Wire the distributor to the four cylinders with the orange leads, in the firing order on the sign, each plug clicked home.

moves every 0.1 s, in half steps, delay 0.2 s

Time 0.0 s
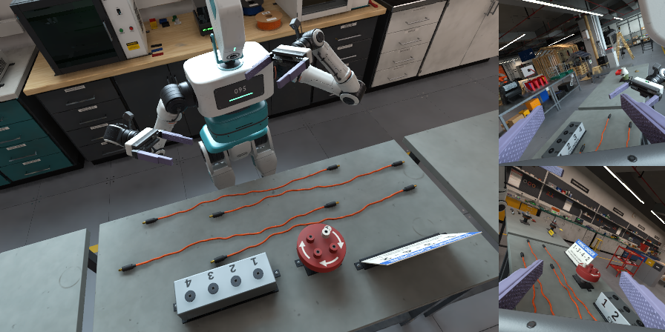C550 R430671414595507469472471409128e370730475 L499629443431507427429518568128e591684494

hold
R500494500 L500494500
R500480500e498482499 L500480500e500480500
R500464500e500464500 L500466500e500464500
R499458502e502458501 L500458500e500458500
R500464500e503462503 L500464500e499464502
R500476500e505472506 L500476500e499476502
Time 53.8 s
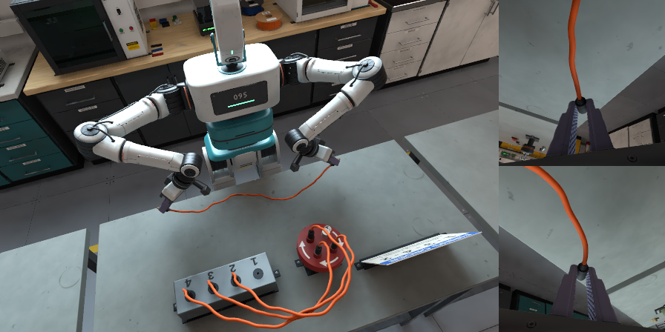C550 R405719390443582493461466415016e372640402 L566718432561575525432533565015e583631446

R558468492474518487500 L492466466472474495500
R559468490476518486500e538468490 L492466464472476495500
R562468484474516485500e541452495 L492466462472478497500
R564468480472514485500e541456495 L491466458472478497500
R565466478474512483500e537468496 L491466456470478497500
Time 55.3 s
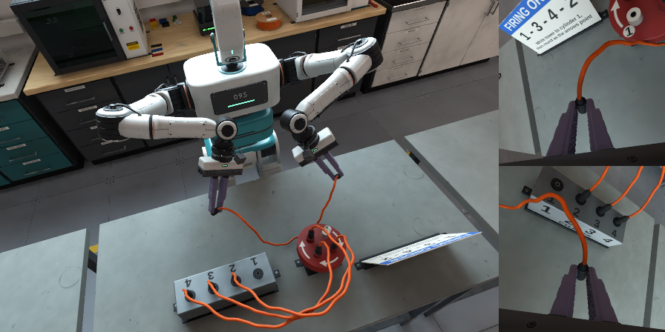C550 R458695367479582447417456465016e399623396 L557692393555583486417552481015e577618448

R569490429485492467500 L474486427465502512500
R566496424488490465500 L474492427465504514500
R560502421490490466500 L474496427467508517500
R556508422492490466500 L474502429468510521500
R552518424495490469500e485540491 L473510434472510524500
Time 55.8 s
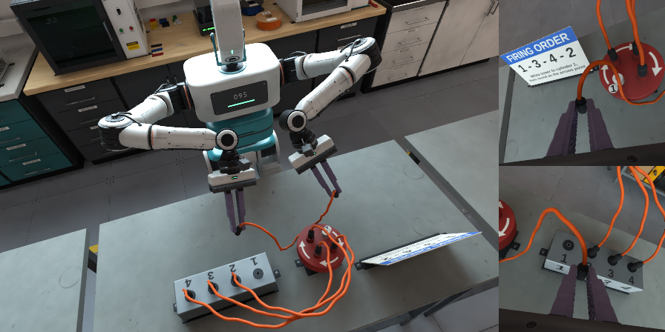C550 R477692347507576435409478464016e399628394 L550688373545579459412534467015e575617447

R543526426497490471500e489540492 L472516438474512524500
R531534436497492479500 L476522449478512523500
R521538451500496490500 L482524464484510520500
R513536470499498496500 L488524478490508512500
R506530487 L492520488493504507500
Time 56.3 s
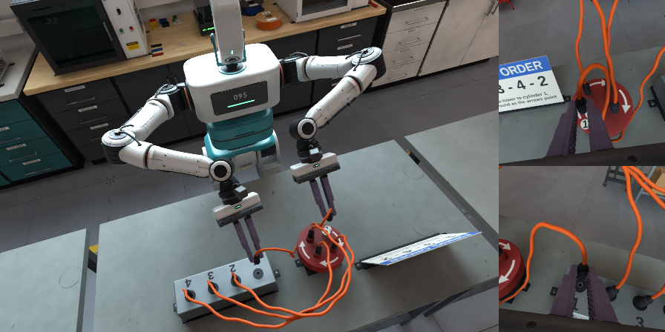C550 R489699327529570434409499458016e398641391 L542693356522574436404505472015e582627448

R499522494 L497514495
R498512498 L500508498500500502500
hold
hold
hold
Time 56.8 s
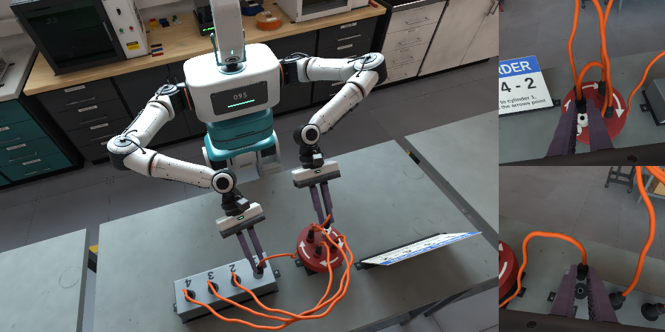C550 R490704325530569434409499458016e399644390 L541696354518573434403500474015e584630448

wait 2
R500500500
hold
R500502502 L500502502
R493508507 L502508502
R486516510 L505516505
R488520510 L505520505500500498500
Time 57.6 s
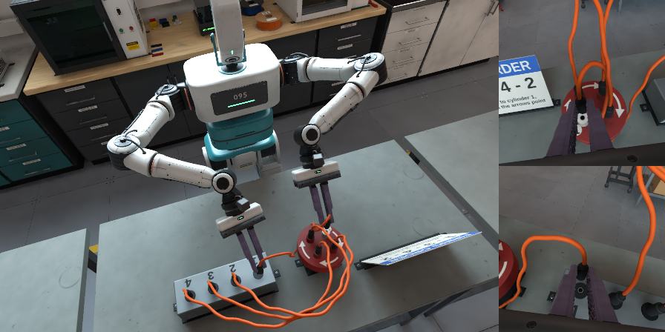C550 R490704325530569434409499458016e399644390 L541696354518573434403500474015e584630448

R495520507 L504520503e497502495
R497518504 L500518502
R498514500 L500514502
R500512500 L500514500
R500512500502500500500 L500514500
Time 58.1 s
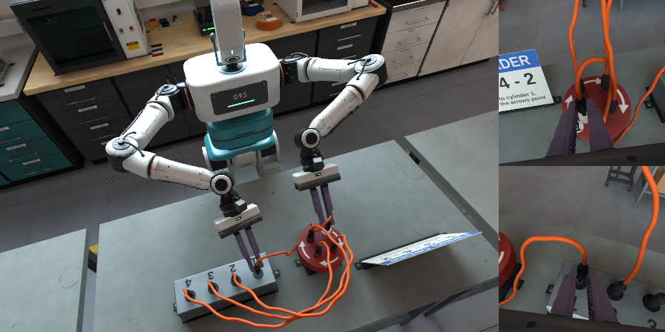C550 R488709327530569434409499458016e396646390 L542701355519572434404501474015e584631447

R500514500 L500516500502500500500
R500518502502500500500 L502518502504500501500
R498526502504500503500 L502522502506500501500
R498534502508500503500e511500498 L501532504508500501500
R495546503511500504500e509506497 L501542504510498502500
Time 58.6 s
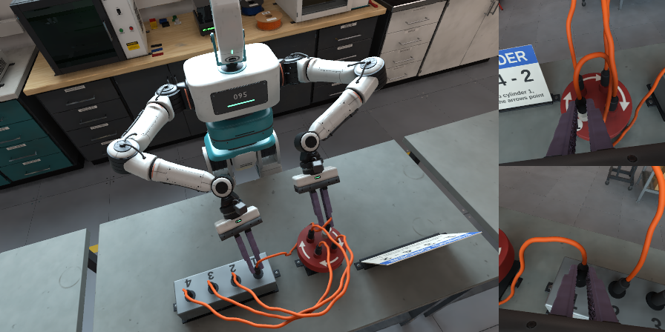C550 R488712327530569434409499458016e397648390 L542704355519573434403501474015e584634446

R493554503511500506500e513512496 L503554507514498500500
R493566505513500508500e513516496 L503558509516500501500
R491574507515502509500 L504568511518500503500
R491578505517502509500 L505572509520500503500
R493580503519500509500 L505572507522500504500
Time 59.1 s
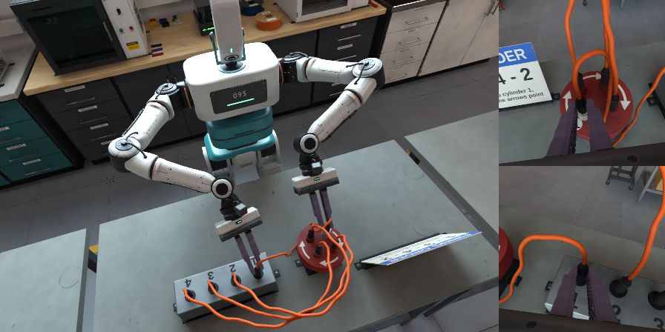C550 R488713327531569435410499457016e398648389 L542706355520573434404502473015e583635445

R491574505 L505566509
R491570507515502509500 L504562511516498503500
R493556505513502506500 L503550509514498502500
R495538503511500506500 L501534504512500502500e496498497
R498520502508500503500 L502518502508500501500
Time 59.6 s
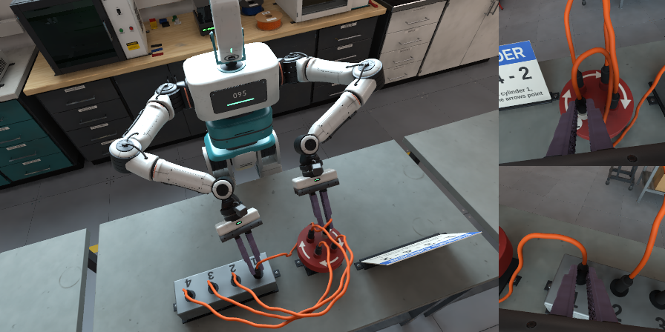C550 R488715327531569434409500458016e398649389 L542707355519572434404501473015e584636445

R500506500504500501500 L500504500502500500500
R500498500502500500500 L500498500
R500494498500500500500 L500494500500500502500
L500492500
R502492498
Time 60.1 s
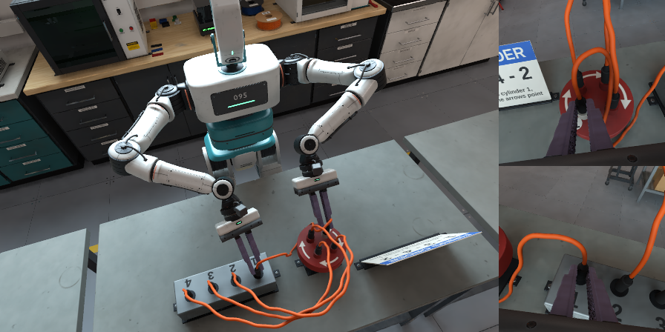C550 R488715327530569434409500458016e397649390 L542707355519573434404501473015e584634446

hold
L498492500498500500500
hold
R500494498498500500514 L500494500498500500514
R500496500 L500496500
R500500500500500500500 L500500500500500500500
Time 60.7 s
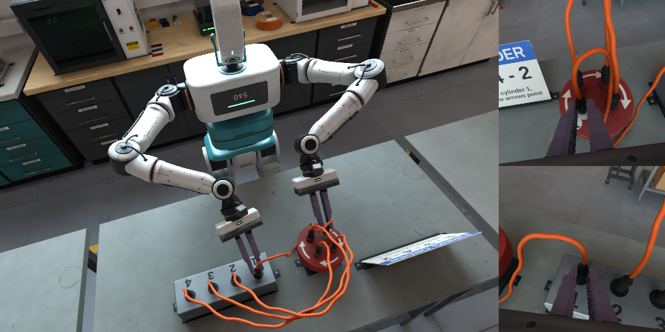C550 R488715327530569435409499458016e397649390 L543707355519573434404501473015e584634446

hold
hold
hold
L499504504
R499500504 L499500504
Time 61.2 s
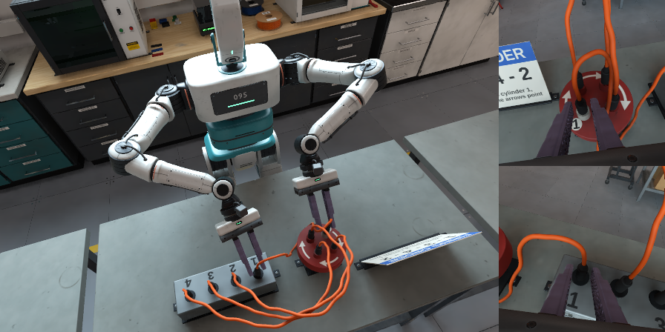C550 R488714327530569435409499458030e397649389 L543706355519573434404501474029e584634446

R497496508 L499496506
R494486513 L496486513
R488474520 L494476523
R482462533e474476510 L492464533
R475452542e467466515 L492458537
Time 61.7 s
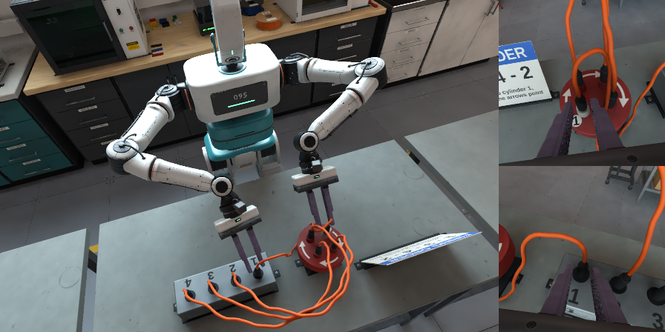C550 R486711330530569434409499458030e395647390 L542704358519573434404501474029e585633448

R454440535498502500500 L506458534496502501500
R433434523494504499500 L526460527491506503500
R421434509492504497500 L543460523489508502500e547498569
R413436499492504497500 L551458523488510502500e549502581
R412438495492504499500 L559452524488510502500
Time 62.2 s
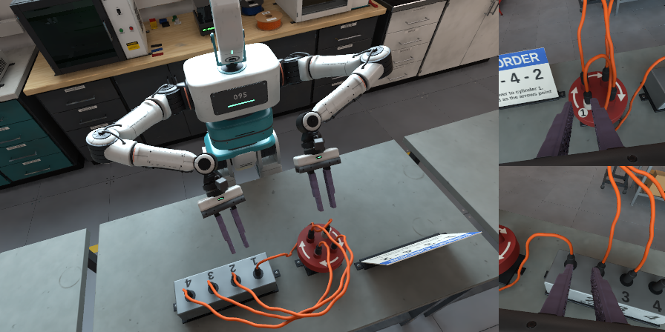C550 R474697338530567432409499459030e383641395 L545693366516570430403499476029e590629456

R414440495492502499500 L564446529488510502500
R415438500494498497500 L567440534490508500500
R418438506494496497500 L569434536490506498500
R427440512494496497500 L567430538493504495500
R438444518496494497500 L564430541495504493500
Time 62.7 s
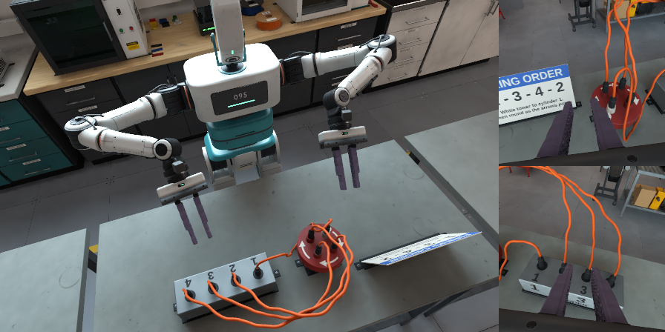C550 R450679337531561427408499460030e361641411 L562678374508562422401495486029e603634482

R454454521496494497500 L553440537497502493500
R468464521498496498500 L540452529497502495500
R481476515500496500500 L527466519499500496500
R490486510500498500500 L516478513
R495494505 L507488507
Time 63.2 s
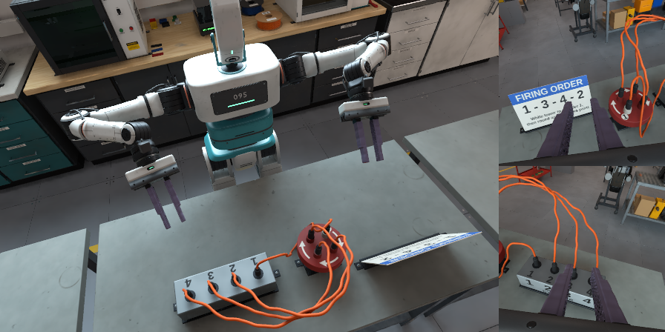C550 R437666343537558427411500455030e348646426 L576662384509557419401499489029e607641501

hold
hold
hold
hold
hold
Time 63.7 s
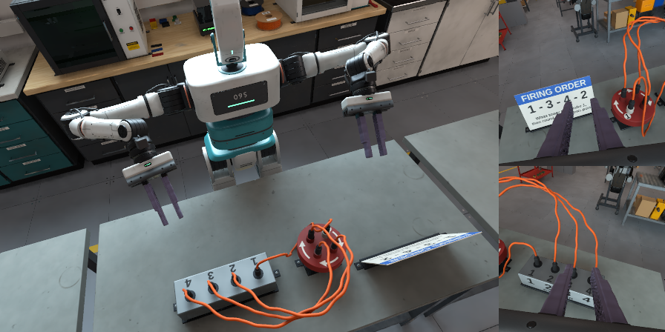C550 R436665344537557427411500455030e347646428 L577659385510558419401500488029e607641502

hold
hold
hold
hold
hold
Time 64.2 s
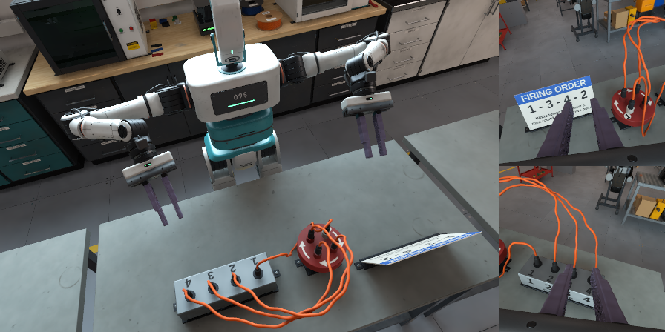C550 R436665344537557427411500455030e347646428 L577660385510558419401500488029e607641502

done
